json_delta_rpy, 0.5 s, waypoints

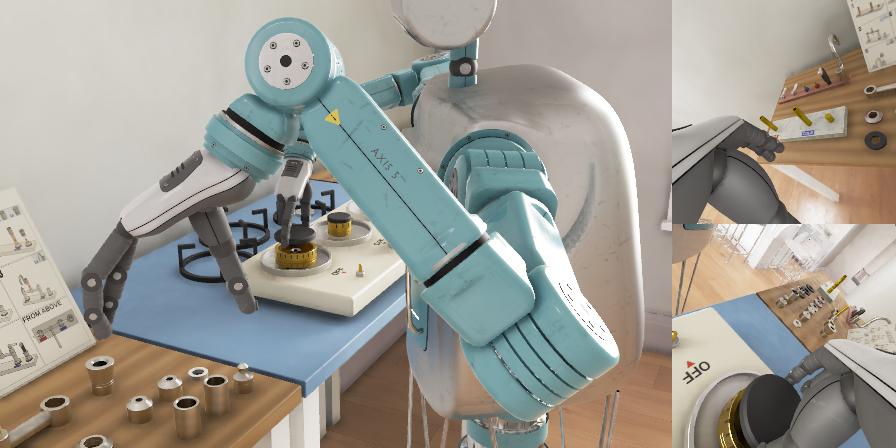R 341 -347 109, 1 0 -100, 39 92 0, 49, tips 17 4 125, 16 92 126, 6 45 62. L 389 488 342, 0 0 -100, -97 -25 0, 96, tips 15 12 123, 21 -106 124, 4 -106 125. Base. Camera 250 1107 628, 1 -95 -33, -100 0 -2

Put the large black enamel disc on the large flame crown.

{"right": {"position": {"x": 0.0, "y": 0.0, "z": -13.6}, "rotation": {"roll": 0.4, "pitch": 0.4, "yaw": 0.4}, "grip": 0.35, "thumb": {"thumb_x": -1.0, "thumb_y": 12.0, "thumb_z": 0.0}, "index": {"index_x": 0.4, "index_y": -12.3, "index_z": 0.8}, "middle": {"middle_x": 0.0, "middle_y": 0.0, "middle_z": -0.1}}, "left": {"position": {"x": -0.1, "y": 0.1, "z": 0.1}}, "base": {"forward": 0.0, "left": -0.2, "turn_left": 0.0}}
